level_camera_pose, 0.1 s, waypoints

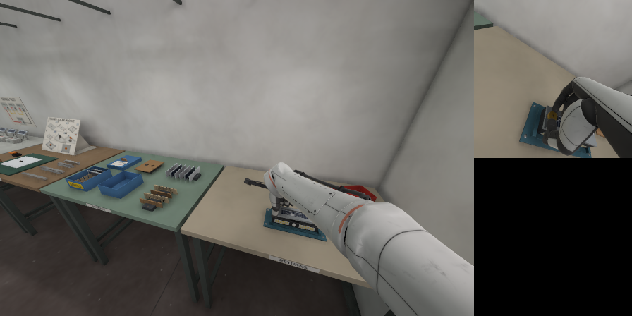R 178 515 520, 2 100 4, 47 -4 88, 6, tips 25 45 153, 25 85 156, 9 61 101, -14 57 90, -30 56 81. Base. Camera 576, 0 45 89, 100 0 0
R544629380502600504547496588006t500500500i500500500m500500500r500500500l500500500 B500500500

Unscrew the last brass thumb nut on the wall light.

R544628380500600504526496596000t501510497i502489496m500500494r500500495l500501496
